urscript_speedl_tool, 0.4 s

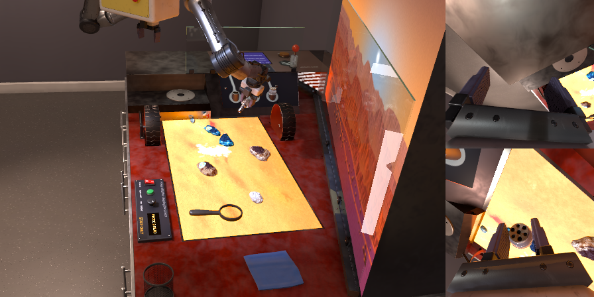R 167 843 1892, -14 95 28, 80 28 -53, 38. L -336 680 2245, 0 100 0, 84 0 -54, 94. Base. Camera 1757, 3 50 86, 100 -6 0

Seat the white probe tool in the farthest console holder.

speedl(in_tool([0.128, -0.151, -0.018, 0.09, 0.89, -0.51]), a=5) # right
rq_move(255) # right
speedl(in_tool([0.000, 0.000, 0.000, 0.00, 0.00, 0.00]), a=5) # left
rq_move(0) # left
set_base([0.000, 0.000, 0.000])
